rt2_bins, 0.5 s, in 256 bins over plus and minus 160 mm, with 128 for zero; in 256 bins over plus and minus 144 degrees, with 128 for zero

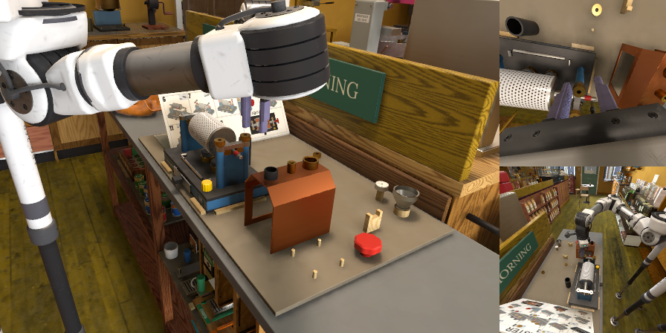R 599 165 193, 0 1 -100, 62 -78 0, 37. Base. Camera 395 -601 494, 22 86 -46, 97 -24 2

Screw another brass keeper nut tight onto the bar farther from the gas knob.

0 178 136 128 128 128 159 163 128 128 128
